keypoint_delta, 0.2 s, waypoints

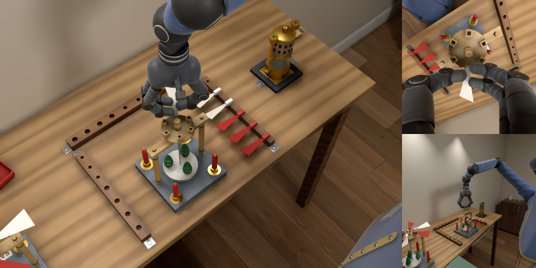R -61 895 655, -4 100 0, -99 -4 -15, 3, tips 0 -16 159, 15 10 160, -15 10 161. Base. Camera 1972, 0 84 55, 100 0 0

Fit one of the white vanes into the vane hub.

R500500500496500499504500501
